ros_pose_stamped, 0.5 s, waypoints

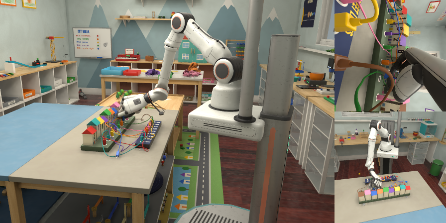R 700 -42 818, 75 -18 -64, 31 95 9, 0, tips 24 51 154, 26 81 157, 9 64 89, -15 61 79, -31 59 72. Base. Camera -274 1303 1338, 43 -86 -28, -89 -45 2
pose: {position: {x: 0.7000, y: -0.0417, z: 0.8185}, orientation: {x: 0.162, y: 0.891, z: -0.024, w: 0.424}}
gripper: {position: 0.0000}
thumb: {thumb_x: 0.0243, thumb_y: 0.0510, thumb_z: 0.1541}
index: {index_x: 0.0257, index_y: 0.0805, index_z: 0.1568}
middle: {middle_x: 0.0090, middle_y: 0.0639, middle_z: 0.0889}
ring: {ring_x: -0.0147, ring_y: 0.0609, ring_z: 0.0793}
little: {little_x: -0.0313, little_y: 0.0592, little_z: 0.0723}
base: {forward: 0.0000, left: 0.0000, turn_left: 0.000}

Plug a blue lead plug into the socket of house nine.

pose: {position: {x: 0.7000, y: -0.0443, z: 0.8194}, orientation: {x: 0.162, y: 0.891, z: -0.024, w: 0.424}}
thumb: {thumb_x: 0.0247, thumb_y: 0.0558, thumb_z: 0.1523}
index: {index_x: 0.0268, index_y: 0.0763, index_z: 0.1543}
middle: {middle_x: 0.0090, middle_y: 0.0634, middle_z: 0.0889}
ring: {ring_x: -0.0151, ring_y: 0.0614, ring_z: 0.0789}
little: {little_x: -0.0304, little_y: 0.0588, little_z: 0.0722}
base: {forward: -0.0001, left: -0.0001, turn_left: 0.000}
